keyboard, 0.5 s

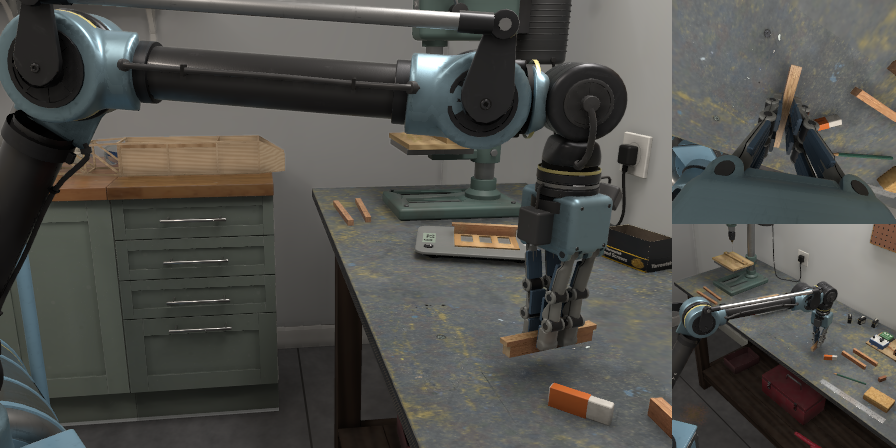R 245 296 613, 0 100 0, 36 0 -93, 12. Camera 354, 0 28 96, 100 0 0

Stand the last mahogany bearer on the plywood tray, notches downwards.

> d9 r27 w101 e7 x12
